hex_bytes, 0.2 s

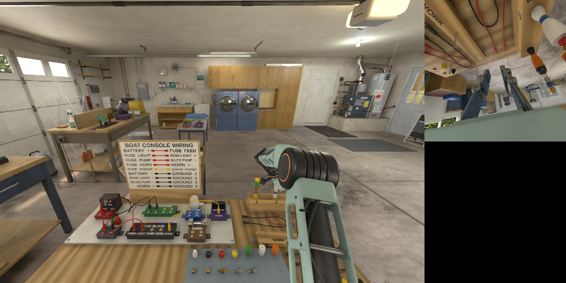R 410 515 591, 64 77 -8, 11 1 99, 30. Base. Camera 681, 0 34 94, 100 0 0

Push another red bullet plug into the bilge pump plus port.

800800800800800800C8C80075A800
